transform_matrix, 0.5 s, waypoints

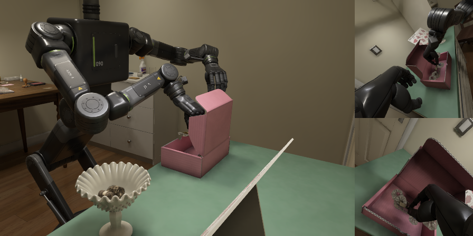R 466 25 879, 5 -1 -100, 100 0 5, 0, tips 16 39 125, 17 55 126, 6 44 66, -10 42 59, -22 41 53. L 437 235 981, 19 -24 -95, -60 74 -31, 40, tips 15 -19 124, 21 -75 125, 4 -74 125, -12 -75 122, -28 -77 109. Base. Camera 883 -808 1209, -48 83 -29, 86 51 3
right matrix: -0.004 0.999 0.047 0.466 1.000 0.004 -0.007 0.025 -0.007 0.047 -0.999 0.879; gripper: 0.000; thumb: 0.016 0.039 0.125; index: 0.017 0.055 0.126; middle: 0.006 0.044 0.066; ring: -0.010 0.042 0.059; little: -0.022 0.041 0.053
left matrix: -0.779 -0.597 0.193 0.437 -0.628 0.742 -0.237 0.235 -0.002 -0.306 -0.952 0.981; gripper: 0.040; thumb: 0.015 -0.019 0.124; index: 0.021 -0.075 0.125; middle: 0.004 -0.074 0.125; ring: -0.012 -0.075 0.122; little: -0.028 -0.077 0.109
base: 0.000 0.000 0.000

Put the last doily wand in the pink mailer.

right matrix: 0.014 0.996 -0.083 0.471 1.000 -0.014 -0.002 0.048 -0.004 -0.083 -0.997 0.819; thumb: 0.018 0.053 0.120; index: 0.019 0.041 0.120; middle: 0.006 0.045 0.063; ring: -0.010 0.043 0.056; little: -0.022 0.042 0.051
left matrix: -0.779 -0.597 0.194 0.437 -0.627 0.742 -0.236 0.234 -0.003 -0.306 -0.952 0.981; thumb: 0.014 -0.019 0.124; index: 0.021 -0.074 0.125
